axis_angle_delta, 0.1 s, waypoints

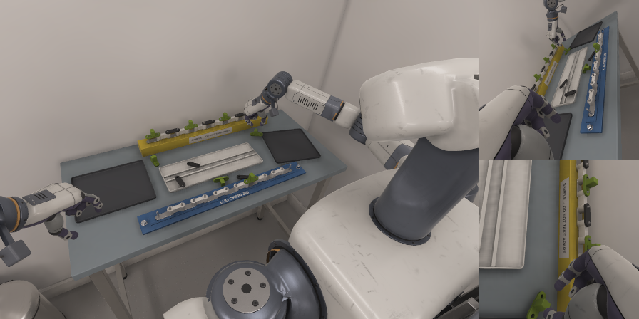R 716 -230 95, 14 -36 -92, 61 77 -21, 14, tips 15 27 124, 15 67 126, 7 43 74, -10 40 66, -21 39 60. L 420 410 201, 13 -22 -97, -49 84 -26, 34, tips 15 -13 124, 15 -80 125, 7 -43 74, -10 -40 66, -22 -39 60. Base. Camera -21 321 712, 62 -41 -67, -49 -87 8

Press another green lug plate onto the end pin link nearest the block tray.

right position: 1.6 -1.3 -2.2; rotation: -0.56 -0.68 -0.48 1.2; gripper: 1.4; thumb: 0.0 0.0 0.0; index: 0.0 0.1 0.0; middle: 0.0 0.1 0.0; ring: 0.0 0.0 0.0; little: 0.0 0.0 -0.1
left position: 0.0 0.0 0.0; gripper: 3.4; thumb: -0.1 0.1 0.0; index: 0.0 0.0 0.0; middle: 0.0 0.0 0.0; ring: 0.0 0.0 0.0; little: 0.1 -0.1 -0.1
base: 0.0 0.1 0.0
